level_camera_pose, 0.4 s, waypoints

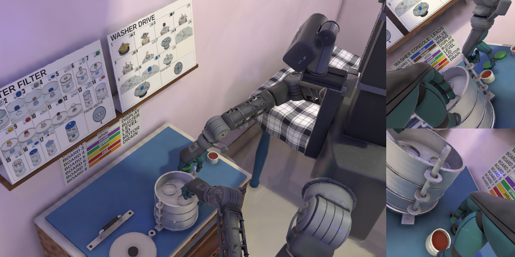R 72 1311 1147, -1 100 0, -94 -1 -34, 36, tips 15 12 125, 15 82 126, 6 43 74, -10 40 66. L 91 1228 950, -15 97 18, 62 24 -74, 26, tips 15 -26 124, 21 -68 125, 5 -67 125, -13 -68 122. Base. Camera 1390, 5 68 73, 100 -7 0
R518828537499600500406499466036t500500500i500500500m500500500r500500500 L523807488485597518562524426026t500500500i500500500m500500500r500500500 B500500500

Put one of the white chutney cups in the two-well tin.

R518829537499600500406499466036 L508795481490599514547517414026
